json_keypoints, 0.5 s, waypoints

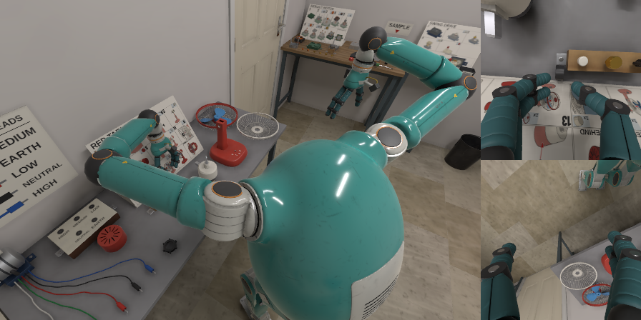R 244 -366 344, 0 0 -100, 0 100 0, 126, tips 0 -75 146, 12 74 147, -12 74 147. L 535 260 82, -15 -7 -99, -46 89 1, 29, tips 0 23 145, 12 -22 147, -12 -23 147. Base. Camera -169 351 796, 59 -38 -71, -52 -86 2
{"right": {"points": [243.7, -365.7, 463.6, 243.7, -438.8, 343.7, 243.8, -292.7, 343.5], "thumb": [0.0, -74.9, 145.6], "index": [11.5, 73.6, 146.7], "middle": [-11.5, 73.6, 146.7]}, "left": {"points": [553.2, 269.0, 200.1, 523.4, 281.9, 82.0, 546.0, 238.6, 81.6], "thumb": [0.0, 23.5, 145.3], "index": [11.5, -22.3, 146.7], "middle": [-11.5, -22.5, 146.7]}, "base": [0.0, 0.0, 0.000]}

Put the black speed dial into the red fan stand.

{"left": {"points": [548.3, 263.1, 144.4, 519.3, 275.5, 26.3, 540.4, 233.6, 26.0], "thumb": [0.0, 23.1, 145.3], "index": [11.5, -21.8, 146.7], "middle": [-11.5, -22.1, 146.6]}, "base": [0.0, 0.1, 0.000]}
